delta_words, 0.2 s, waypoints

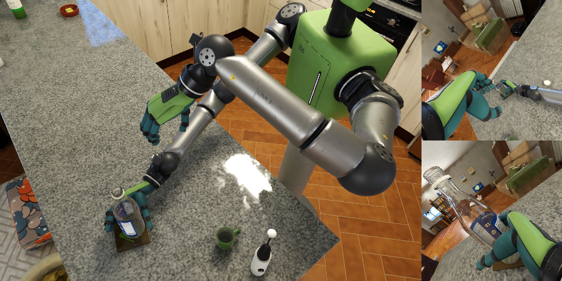R -232 807 355, 5 28 -96, -100 -2 -6, 96, tips 15 -13 123, 21 106 124, 4 106 125, -13 107 122, -28 105 102. L -95 509 460, 1 100 0, 98 -1 20, 47, tips 15 -16 124, 21 -77 125, 4 -77 125, -13 -78 121, -28 -81 110. Camera 1778, 0 77 64, 100 0 0

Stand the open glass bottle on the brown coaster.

R left 1 up 6 away 22 tipaway 0t500500499i500500500m500500500r500500500l500500500 L left 1 down 1 away 1 tipaway 0 open 1t500499500i500500500m500500500l500501500
